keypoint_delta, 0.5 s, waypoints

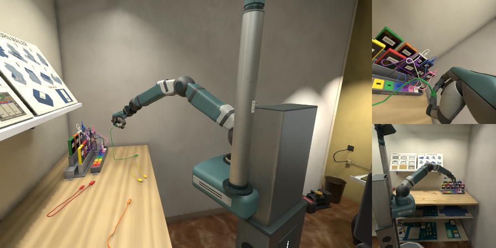R -430 274 1142, -19 94 28, -87 -29 39, 4, tips 14 32 107, 18 59 108, 7 45 63. Base. Camera 501, 1 20 98, 100 -3 0

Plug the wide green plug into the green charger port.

R508578508429488437448489447t501509495i502489494m500500500 B500500500
